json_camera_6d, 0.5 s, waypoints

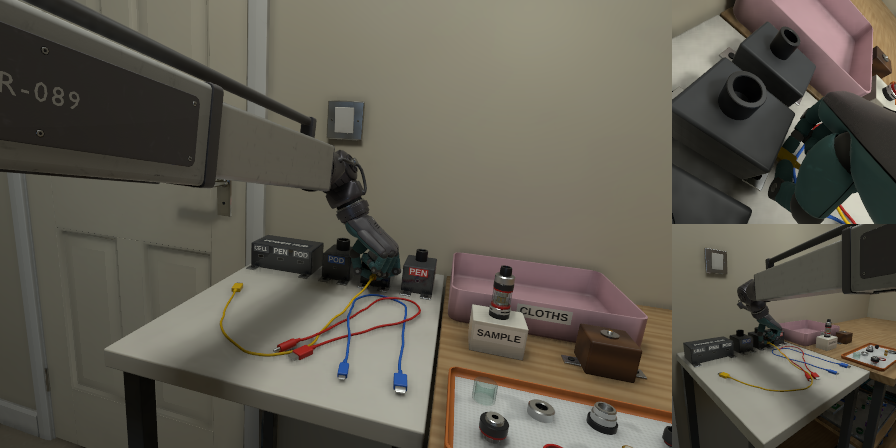R 72 116 792, -17 95 25, 93 24 -27, 0, tips 16 37 103, 19 58 104, 7 32 71, -8 29 64, -17 31 57. Base. Camera 302, 6 -97 -22
{"arm": {"position": [0.072, 0.116, 0.792], "rotation": [0.318, -0.187, 0.930, 0.933, 0.237, -0.271], "gripper": 0.000, "thumb": [0.016, 0.037, 0.103], "index": [0.019, 0.058, 0.104], "middle": [0.007, 0.032, 0.071], "ring": [-0.008, 0.029, 0.064], "little": [-0.017, 0.031, 0.057]}, "base": [0.000, 0.000, 0.000]}

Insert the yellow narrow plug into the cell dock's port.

{"arm": {"position": [0.073, 0.115, 0.799], "rotation": [0.333, -0.189, 0.924, 0.936, 0.182, -0.301], "gripper": 0.000, "thumb": [0.021, 0.060, 0.087], "index": [0.025, 0.036, 0.085], "middle": [0.007, 0.032, 0.071], "ring": [-0.008, 0.029, 0.063], "little": [-0.016, 0.030, 0.058]}, "base": [0.000, 0.000, 0.000]}
